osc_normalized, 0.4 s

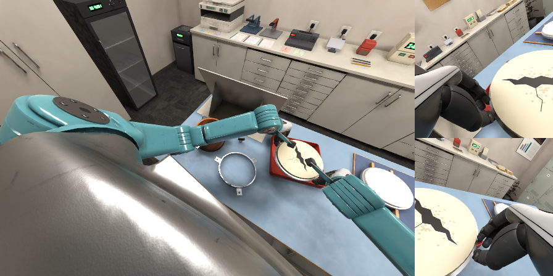R 473 -137 134, 19 16 -97, 85 -52 8, 13, tips 13 34 123, 21 62 125, 4 62 125. L 527 36 134, 5 -24 -97, -100 7 -7, 12, tips 14 -34 124, 20 -61 125, 4 -62 125. Base. Camera 96 48 614, 42 38 -82, 67 -74 0

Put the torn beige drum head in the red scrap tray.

[0.234, -0.015, -0.163, 0.000, 0.000, 0.000, 0.71, 0.000, 0.000, 0.000, 0.000, 0.000, 0.000, 0.000, 0.000, 0.000, 0.232, -0.018, -0.168, 0.000, 0.000, 0.000, 0.71, 0.000, 0.000, 0.000, 0.000, 0.000, 0.000, 0.000, 0.000, 0.000, 0.000, 0.000, 0.000]
